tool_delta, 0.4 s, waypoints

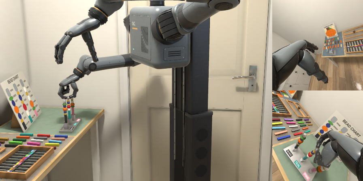R -374 486 1865, -6 100 -4, -96 -6 -26, 3, tips 17 32 107, 25 58 109, 6 45 63, -14 42 57. L -192 168 1156, -6 100 -1, 92 6 38, 96, tips 17 13 122, 29 -106 123, 6 -107 125, -18 -107 121. Base. Camera 639, -1 23 97, 100 2 0

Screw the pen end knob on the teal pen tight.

R502498500498494599497t502505498i500496497m500500500r500500500 L500499500500499500500 B500500500
